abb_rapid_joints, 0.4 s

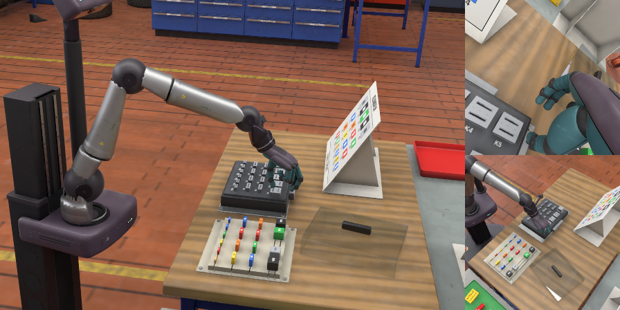R joints -34 24 -8 86 -9 34 21, 583 266 90, -1 1 -100, 98 22 0, 42, tips 15 18 124, 24 75 126, 6 75 125, -10 40 66, -22 39 60. Torso joints 548. Base. Camera 1057 -1339 935, -34 85 -41, 92 38 3
MoveAbsJ [-34.2,24.3,-8.0,86.1,-9.4,34.3,21.5], vmax, fine, tool0;
g_MoveTo 41.8;
Set_thumb [15.2,18.2,124.0];
Set_index [23.9,75.3,125.6];
Set_middle [6.2,74.7,125.0];
Set_ring [-9.9,39.8,65.6];
Set_little [-21.7,39.2,59.8];
Set_torso [548.4];
Set_base [0.0,0.0,0.0];

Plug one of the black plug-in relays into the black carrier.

MoveAbsJ [-16.8,24.8,-2.3,90.2,-0.6,28.0,2.7], vmax, fine, tool0;
g_MoveTo 41.6;
Set_thumb [15.3,17.9,124.0];
Set_index [23.9,75.9,125.3];
Set_middle [6.2,75.2,125.0];
Set_ring [-9.9,39.9,65.8];
Set_little [-21.6,39.2,59.9];
